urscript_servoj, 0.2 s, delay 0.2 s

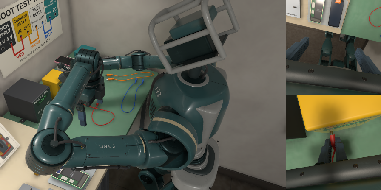R joints 62 23 -65 63 46 -71 38, 652 -175 49, 41 -1 -91, 0 -100 1, 11. L joints 114 42 -86 122 -63 97 -98, 327 131 322, 0 0 -100, 0 -100 0, 110. Torso joints 406. Base. Camera -5 700 970, 20 -73 -65, -94 -33 8
servoj([1.0853, 0.3951, -1.1398, 1.1072, 0.8113, -1.2331, 0.6608]) # right
rq_move(230) # right
servoj([1.9968, 0.7378, -1.4954, 2.1332, -1.1068, 1.6995, -1.7023]) # left
rq_move(0) # left
set_torso([0.406])
set_base([0.000, 0.000, 0.0000])

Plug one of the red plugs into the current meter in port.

servoj([1.0891, 0.3846, -1.1383, 1.0820, 0.8122, -1.2217, 0.6480]) # right
rq_move(254) # right
servoj([1.9957, 0.7376, -1.4960, 2.1312, -1.1076, 1.6997, -1.7042]) # left
set_base([0.000, 0.000, 0.0001])
